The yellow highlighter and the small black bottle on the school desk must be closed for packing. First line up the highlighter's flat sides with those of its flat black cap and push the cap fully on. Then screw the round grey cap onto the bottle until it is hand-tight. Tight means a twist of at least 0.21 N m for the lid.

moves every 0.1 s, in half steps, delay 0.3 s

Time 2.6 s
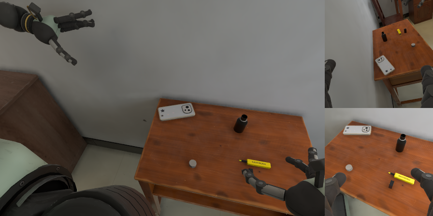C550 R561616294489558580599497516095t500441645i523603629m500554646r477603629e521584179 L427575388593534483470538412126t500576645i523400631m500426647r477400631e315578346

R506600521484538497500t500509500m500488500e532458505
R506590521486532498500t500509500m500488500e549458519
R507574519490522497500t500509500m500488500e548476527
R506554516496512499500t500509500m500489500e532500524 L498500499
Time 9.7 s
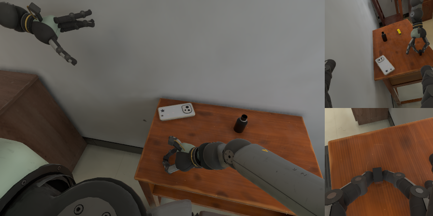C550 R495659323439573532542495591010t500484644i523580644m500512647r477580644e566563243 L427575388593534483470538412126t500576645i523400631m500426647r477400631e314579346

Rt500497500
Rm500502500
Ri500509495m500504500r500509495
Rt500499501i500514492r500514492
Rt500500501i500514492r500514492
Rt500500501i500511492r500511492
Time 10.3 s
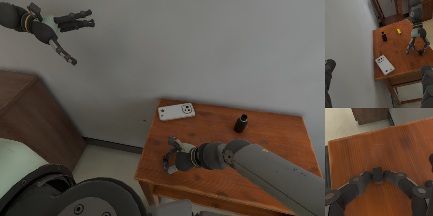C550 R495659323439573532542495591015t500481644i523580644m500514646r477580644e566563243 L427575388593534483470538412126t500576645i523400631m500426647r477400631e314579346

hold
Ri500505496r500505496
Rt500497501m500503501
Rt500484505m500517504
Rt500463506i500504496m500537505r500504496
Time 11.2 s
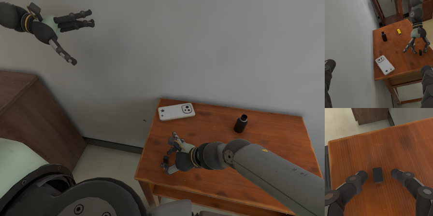C550 R495659323439573532542495591063t500460651i523599633m500541652r477599633e566563243 L427575388593534483470538412126t500576645i523400631m500426647r477400631e314579346

hold
hold
R506480495t500501499m500497500 L512514483499500502500t500497500i500498498m500504500r500498498
R515460492t500506500m500493500 L526534468497500503500t500493500m500507500
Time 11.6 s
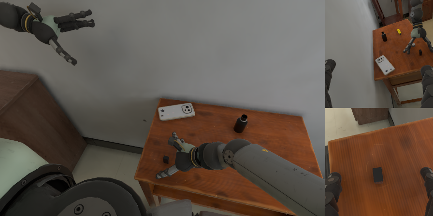C550 R495659323439573532542495591126t500428646i523598633m500573647r477598633e566563243 L427575388593534483470538412126t500576645i523400631m500426647r477400631e314579346

R533446489499500496500t500509500m500491500 L542552452494500505500t500490500m500510500
R550442488497500491500t500510499m500490499 L553564441494500507500t500489500m500510500
R572454490496498484500t500509499m500490499 L560574432493500508500t500491500m500510500
R589474495494496479500t500508499m500489499 L562576431493500510500t500492500m500511500
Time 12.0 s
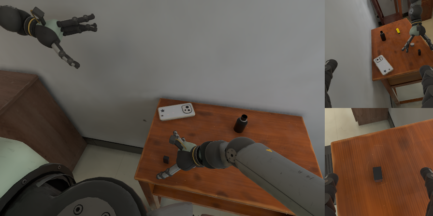C550 R497654322440573532542495591121t500429646i523598633m500568647r477598633e565563235 L431580383592535483470536412121t500571645i523400632m500432647r477400632e315583345

R600486501493494475500t500507500m500489500 L562576433491500510500t500494500m500511500
R600494501492494472500t500506500m500489500 L562576433491500510500t500494499m500511500
R600496501492494470500t500507500m500489499 L562576431490500512500t500494499m500511500
R600496501490494470500t500508500m500489494 L562574431490498512500t500493499m500511500
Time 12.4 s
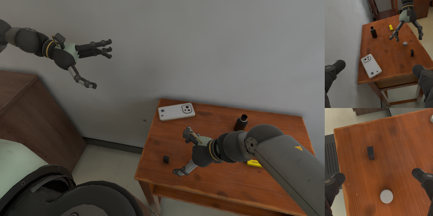C550 R515646320449581528540493591098t500440645i523598633m500555646r477598633e563562230 L444597369589541480467529410098t500560646i523400632m500444647r477400632e321593344

R600496501489492467500t500508500m500488489 L562576431492498512500t500492500m500512500
R598498502489492467500t500509499m500489486 L561578430492498512500t500491500m500512500e553536503
R598498502490492470500t500509496m500490489 L560574432490498512500t500491500m500512500
R598498502490492470500t500509493m500497494 L561574430490498512500t500491500m500511500
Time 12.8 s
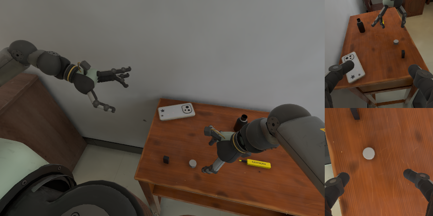C550 R537645320467592521534491594076t500447645i523598633m500541643r477598633e565560234 L458614353586547478466519408078t500553645i523400632m500457647r477400632e331602345

R598502500490492472500t500509490m500497498 L562576433493500510500t500491500m500505500
R594510501489494474500t500509488m500499500 L559576436493500510500t500491500m500504500
R571532500492496479500t500510489 L557578444495498509500t500490500
R542550500493496483500t500506498m500496499 L551576457496498507500t500489500
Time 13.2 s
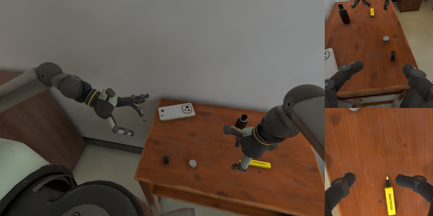C550 R559646320487598512527492596055t500458641i523598633m500530630r477598633e566559241 L471631338581553475465510407055t500544645i523400632m500471647r477400632e344611343

R518550501495496488500t500504503i500502499m500488496r500502499 L536562471496498505500t500497500m500505499
R504538501t500497502i500504496m500500501r500504496 L523544486t500491498i500499499m500517495r500499499
R497520497t500500497m500503501 L507522496t500498500i500497497m500499500r500497497
R496504499t500501496 L501506498t500498500m500498501
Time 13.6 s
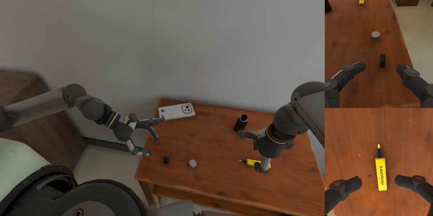C550 R574654320500600505523495597042t500468631i523598633m500528630r477598633e566560247 L483648327578557473465503406043t500533645i523400632m500473647r477400632e355619339

Lt500498500m500491502
Lt500498500
hold
hold
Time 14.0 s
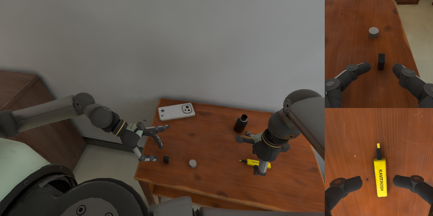C550 R574658320501600505522495597042t500469630i523602629m500528630r477602629e566561248 L485653326577557473465503406036t500530645i523401632m500477646r477401632e356621338

L496496499
hold
hold
hold
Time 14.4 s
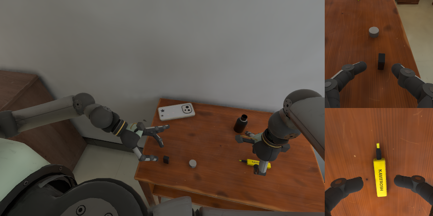C550 R574658320501600505522495597041t500469629i523602629m500528630r477602629e566561248 L485653326577557473465503406037t500529645i523401632m500474647r477401632e356621338

R498500499t500505500m500497500 L499500498t500497500m500503500
R498502499t500503500m500498500 L499504496t500495500m500505500
R498504499t500508498i500498502m500490497r500498502 L502506494
R498504501t500503500i500501500m500498500r500501500 L502508494500498500500t500496500m500504500
R498504501i500500501m500497499r500500501 L502508494i500497497m500505499r500497497
R498504499t500506498i500496504m500491497r500496504 L502508494t500491498i500499499m500514496r500499499
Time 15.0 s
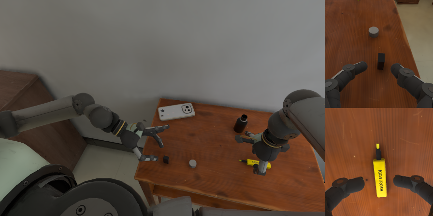C550 R574658320501600505522495597036t500472629i523602629m500526630r477602629e566561248 L485653326577557473465503406031t500526645i523401632m500477647r477401632e356621337

R500504500t500500501i500499500m500501501r500499500 L502508494t500498500i500496497m500501500r500496497
R500504500t500502499i500499500m500497500r500499500 L504508495500498500500t500495499i500497497m500506499r500497497
R498504499t500498501i500503497m500505503r500503497 L504506495t500502501i500496496m500494502r500496496
R498506499 L504506495
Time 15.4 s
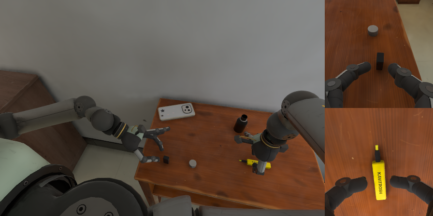C550 R574660320501600505522495597024t500477628i523600631m500519628r477600631e566561249 L486655325578557474466503406017t500520644i523402633m500485645r477402633e356622336

R498506501t500498501i500504496r500504496 L504506495501498498500
R498504501i500504496r500504496 L504508495
R498504499m500501500 L504508495500498500500
R498504499i500504496r500504496 L506506495
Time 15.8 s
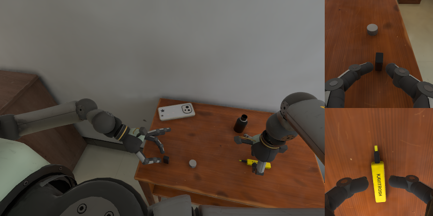C550 R574662321501600505522495597029t500476629i523599633m500522631r477599633e566561250 L487657324578557475467503406021t500520645i523398630m500482646r477398630e357623335

R498504499 L506504495
R498504499 L506504495
R498506499 L506506495
R498506499i500504496r500504496 L505506497e509496505
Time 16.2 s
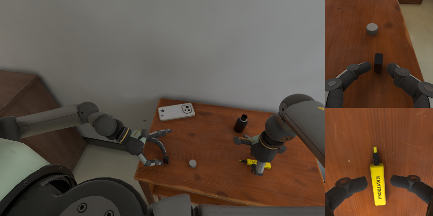C550 R574663321501600505522495597031t500475629i523598633m500523631r477598633e566562251 L489659323578557476468503405023t500521645i523398629m500481646r477398629e358624334

R498504499 L507504498
R499504498 L507502498
R499504498i500507494 L506504495
R501504498r500504496
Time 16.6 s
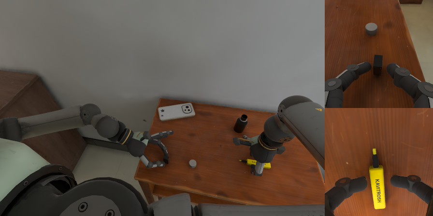C550 R574665321501600505522495597031t500475629i523598633m500524631r477598633e566562251 L491661323578557476468503405023t500521645i523398629m500481646r477398629e360624334

R502504499i500504496
R502504499
R502504499
R502504499i500504497r500504496
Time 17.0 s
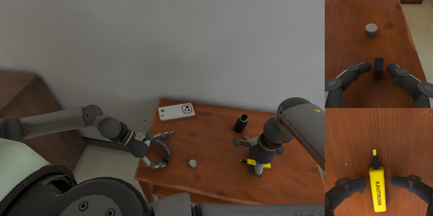C550 R575666321501600505522495597031t500475629i523603629m500524631r477598633e566562252 L492661322578557475468503405023t500521645i523398629m500481646r477398629e360625334

R503504497i500504496e501494504
R496498499e498500501
R496496499i500501499
hold
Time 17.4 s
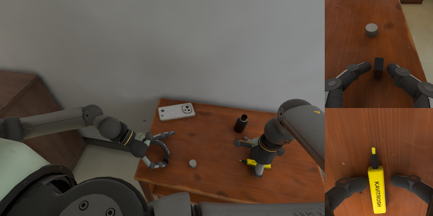C550 R575667321501600505522495597031t500475629i523601631m500524631r477597634e566562252 L492661322578557476468503405023t500521645i523398629m500481646r477398629e360624334

Rr500504497
hold
hold
Rt500503500m500497500r500504496 Lt500497500m500503500
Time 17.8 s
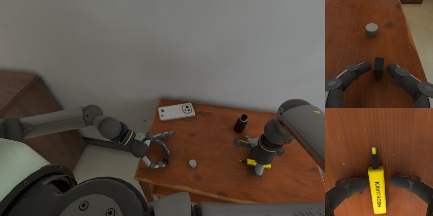C550 R575667321501600505522495597030t500475629i523603629m500524631r477597634e566562252 L492661322578557476468503405023t500521645i523398629m500481646r477398629e360625334

R498498499t500505500m500495500 Lt500495500m500505500
Rm500495500
Rm500495500 Lt500495500m500505500
Rt500503500m500495500 Lt500495500m500505500
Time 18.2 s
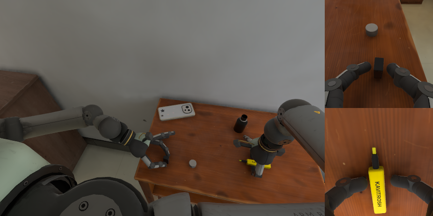C550 R575667321501600505522495597028t500476629i523603629m500522631r477600632e566562252 L492661322578557476468503405021t500520645i523398629m500482646r477398629e360625334

Rm500495500 Lt500495500m500505500
Rt500503500m500495500 Lt500499500m500501500
Rt500501499m500496498 Lt500492496i500502502m500513494r500502502
Rt500506496i500495504m500488493r500501499 Lt500484492i500504504m500526486r500504504
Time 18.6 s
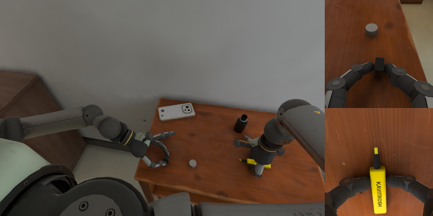C550 R575667321501600505522495597019t500480629i523603629m500517631r477598633e566562252 L492661322578557476468503405011t500515645i523398629m500487647r477398629e360625334

Rt500511493i500494505m500480487r500498501 Lt500477487i500506505m500535477r500506505
Rt500513492i500494505m500479486r500496503 Li500506505m500534479r500506505
Rt500514492i500494505m500478486r500495504 Lt500478488i500506505m500534479r500506505
Ri500494505r500496503 Li500506505r500506505
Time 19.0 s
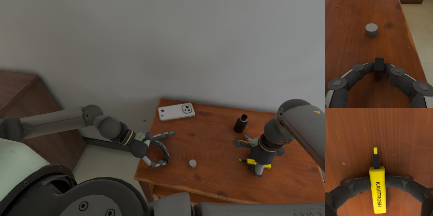C550 R575667321501600505522495597015t500481628i523601631m500514630r477598634e566563252 L492661322578557476468503405007t500513644i523400631m500488646r477400631e360625334

Ri500493505r500496503 Li500507505r500507505
R499500498500500500500t500514492i500493504
Ri500493504r500496503
Ri500493504 Li500503502r500503502
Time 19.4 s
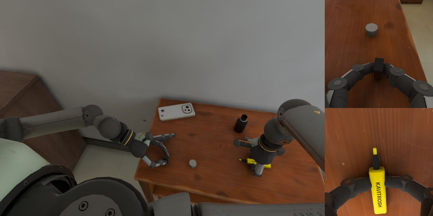C550 R575667321501600505522495597014t500482628i523594636m500514630r477593637e566562252 L492661322578557476468503405006t500512644i523407637m500489646r477407637e360625334

Li500504502r500504502
Ri500493504
R497490497500500500500 L498492499
R497468497502502501500 L498478499i500504502r500504502
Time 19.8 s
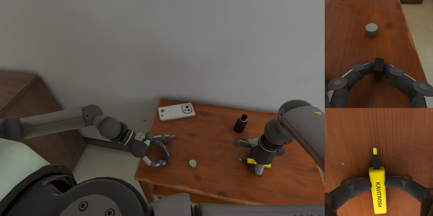C550 R575667321501600506522494597014t500482628i523591638m500514630r477592638e566562251 L492661322578557476468503405006t500512644i523412640m500489646r477412640e360625334

R491442502508510500500i500493504r500498501 L499464498500498500500
R475422507520520504500i500493504 L497452497500496500500i500504502r500504502
R449424516531528507500 L496440507498492501500
R419450526540536512500i500496502r500497501 L492434520498488501500i500503501r500503501
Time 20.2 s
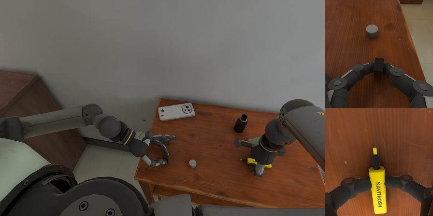C550 R575663321501600508524492597014t500482628i523585642m500514630r477590640e566561247 L492659322578557476468503405006t500512644i523416643m500489646r477416643e361624335

R399476537545540516500r500496502 L491436537498484501500
R392492539548540521500r500495503 L488442548498482501500
R390498540551540526500r500494503 L488446555496482501500i500502501r500502501
R395498537552538530500e489508466 L488452555496480501500e495472524
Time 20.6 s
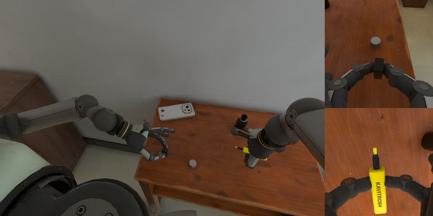C550 R562650326500595533546471584014t500482628i523579645m500514630r477587641e564560230 L491646325579558481476501403006t500512644i523420644m500489646r477420644e361620338

R402498535549534531500e493516483 L488454553498480501500
R412498530543528532500r500497501 L488460548498484501500
R419500528539522530500 L489466545496486499500
R425500528537520530500 L489466545496486499500
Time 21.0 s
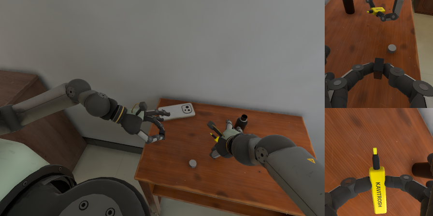C550 R539648336498576565574458552014t500482628i523578645m500514630r477580644e562562223 L489635338581558491491498400006t500512644i523422645m500489646r477422645e359615344

R425500528537518530500 L489468543498486499500
R423500527536516532500e509552622 L491466543498486499500
R414502530538516534500e495588636 L491470550498486499500
R395502537542516542500 L495474557498486499500
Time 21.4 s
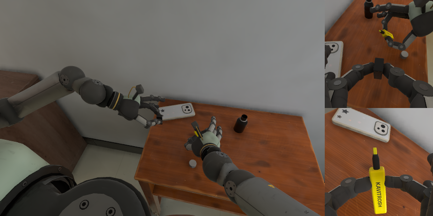C550 R522647344496553584590465526014t500482628i523578645m500514630r477578645e565565237 L487627349581558499502496400006t500512644i523423645m500489646r477423645e359611346

R395504544540512539500e447640622 L503496545498488499500
R406510547534508531500e436632573 L513522521499492498500
R435520541525504522500e444604533 L516534503
R471526533513502512500e466560511 L513526498500498500500
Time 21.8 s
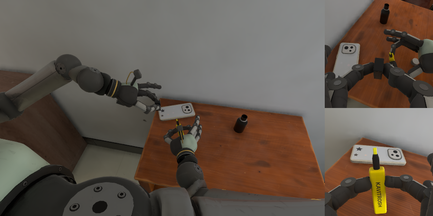C550 R503647352495526596599487509014t500482628i523578645m500514630r477578645e560588265 L486622361581558507512494401006t500512644i523423645m500489646r477423645e360608349

R491518522e482528503 L507514498500498500500
L501506498
R498500499
hold
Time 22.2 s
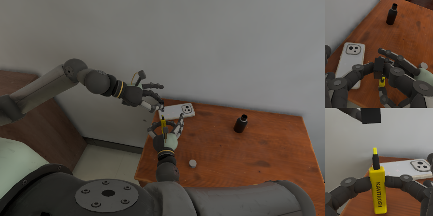C550 R492652361495511599600500505014t500482628i523578645m500514630r477578645e552604269 L490628362581558508515493401006t500512644i523423645m500489646r477423645e361611347

hold
L499504498500498500500
L499512498499496502500
L497518495498496501500
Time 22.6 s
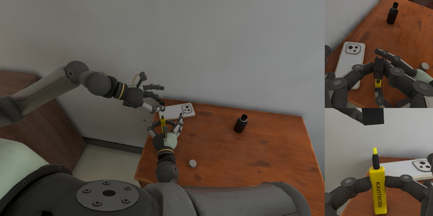C550 R492652361495511599600500505014t500482628i523578645m500514630r477578645e552603269 L490629362581557509515493401006t500512644i523423645m500489646r477423645e361611346

Re497506495 L497520495498494501500
R498502499 L497520497
L499518496500498500500
L499514498
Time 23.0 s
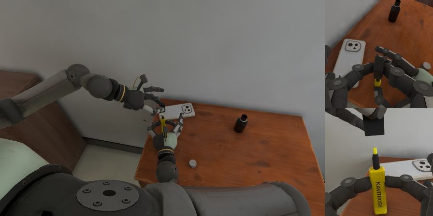C550 R492652361495511599600500505014t500482628i523578645m500514630r477578645e552604269 L490632361580559511519492402006t500512644i523423645m500489646r477423645e361613345

hold
hold
hold
L496498499498500499500
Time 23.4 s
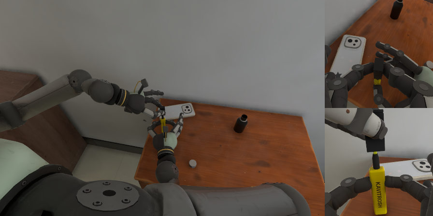C550 R492652361495511599600500505014t500482628i523578645m500514630r477578645e552604268 L490635361580559511520492402006t500512644i523423645m500489646r477423645e360615343

L496500501496502499500
L496504501
L496508499
L499510498
L499510498
